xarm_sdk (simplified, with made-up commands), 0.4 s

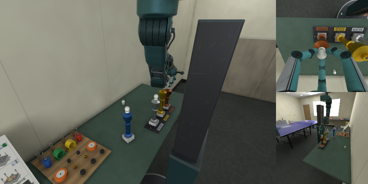R 166 -508 243, 0 0 -100, 49 87 0, 26, tips 0 -21 153, 18 10 153, -18 11 153. Base. Camera -135 461 697, 47 -75 -47, -85 -53 1
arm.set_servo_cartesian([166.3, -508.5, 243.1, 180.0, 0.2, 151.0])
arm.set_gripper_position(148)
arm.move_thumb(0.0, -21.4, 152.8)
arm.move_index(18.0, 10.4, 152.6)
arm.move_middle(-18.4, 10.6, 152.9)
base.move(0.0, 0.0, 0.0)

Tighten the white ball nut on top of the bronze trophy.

arm.set_servo_cartesian([165.7, -508.1, 240.9, 179.9, -0.3, 99.1])
arm.set_gripper_position(57)
arm.move_thumb(0.0, -12.9, 150.6)
arm.move_index(13.2, 7.5, 151.5)
arm.move_middle(-11.1, 6.5, 151.1)
